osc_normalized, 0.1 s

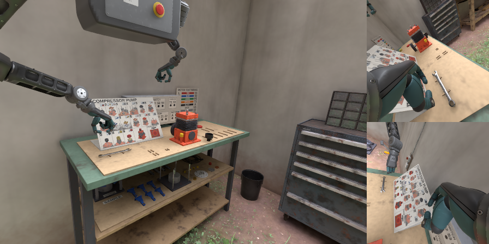R 295 -379 382, 0 1 -100, 65 76 0, 7, tips 17 31 106, 18 62 107, 7 44 74, -10 40 66. L 223 36 125, -1 0 -100, 4 100 0, 10, tips 17 -29 107, 18 -65 108, 7 -43 74, -10 -40 66. Base. Camera -673 343 425, 70 -67 -24, -68 -73 6

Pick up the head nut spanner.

[0.000, 0.000, 0.000, 0.000, 0.000, 0.000, 0.87, 0.000, 0.000, 0.000, 0.000, 0.000, 0.000, 0.000, 0.000, 0.000, 0.000, 0.000, 0.000, -0.011, -0.018, -0.031, -0.005, -0.003, 0.168, 0.79, 0.000, 0.000, 0.000, 0.000, 0.000, 0.000, 0.000, 0.000, 0.000, 0.000, 0.000, 0.000, 0.000, 0.000, 0.000]
